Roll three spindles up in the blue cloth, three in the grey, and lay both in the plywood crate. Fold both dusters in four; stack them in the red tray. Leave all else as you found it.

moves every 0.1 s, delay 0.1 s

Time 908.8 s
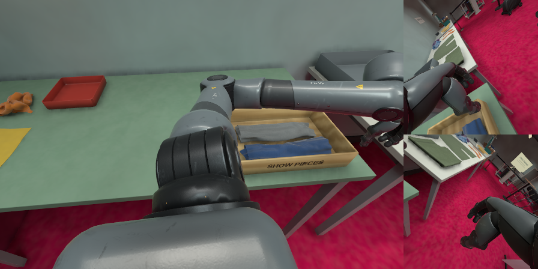C546 R628597275500600500599500513048t517514624i526579625m506579625r485579621e586526184 L621597336500600500401500488048t517485623i526421625m506421624r485421621e511571354 E583546

B462500501
B455500500
R499499500 B449500500
B443500500
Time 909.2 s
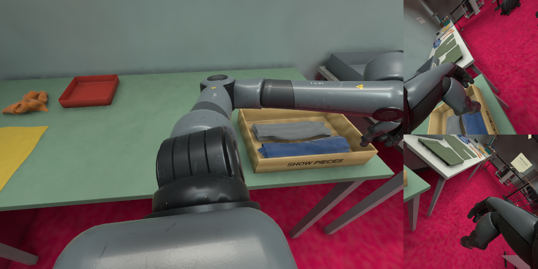C546 R628596275500600500599500513048t517514624i526579625m506579625r485579621e588526185 L621596336500600500401500488048t517485623i526421625m506421624r485421621e513571354 E583546

B438500500
B435500500
B432500500
B431500500
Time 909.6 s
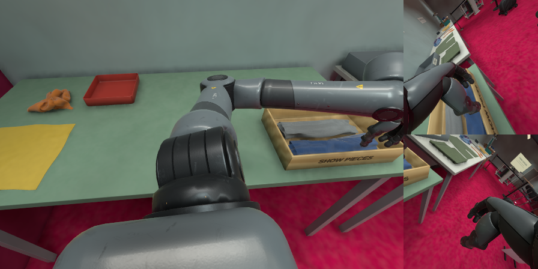C546 R629596275500600500599500512048t517514624i526579625m506579625r485579621e589526185 L621596336500600500401500488048t517485623i526421625m506421624r485421621e515571354 E583546

B430500500
B430500500
B431500500
B434500500
